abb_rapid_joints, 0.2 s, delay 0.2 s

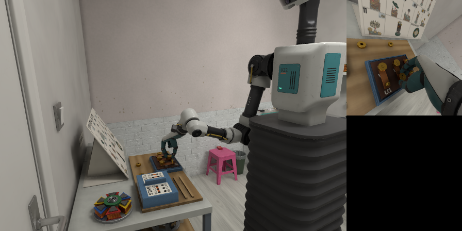R joints 4 7 107 -24 -91 57, 414 -351 61, 1 1 -100, 50 -87 -1, 18, tips 14 31 124, 24 63 125, 7 64 124, -10 41 58, -21 40 52. Torso joints 442. Base. Camera 832 555 493, -43 -88 -23, -90 44 -3
MoveAbsJ [3.9,7.1,106.7,-24.1,-90.6,56.7], vmax, fine, tool0;
g_MoveTo 18.0;
Set_thumb [13.9,30.7,123.6];
Set_index [24.1,63.3,125.4];
Set_middle [6.7,64.0,124.4];
Set_ring [-9.7,40.9,57.7];
Set_little [-21.4,40.4,52.2];
Set_torso [441.8];
Set_base [0.0,0.0,0.0];

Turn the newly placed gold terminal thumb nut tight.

MoveAbsJ [18.3,2.3,86.8,-36.2,-112.4,95.3], vmax, fine, tool0;
g_MoveTo 2.9;
Set_thumb [15.7,35.4,122.7];
Set_index [23.5,60.9,124.8];
Set_middle [6.2,61.8,123.8];
Set_ring [-9.7,41.2,57.2];
Set_little [-21.2,40.8,51.6];
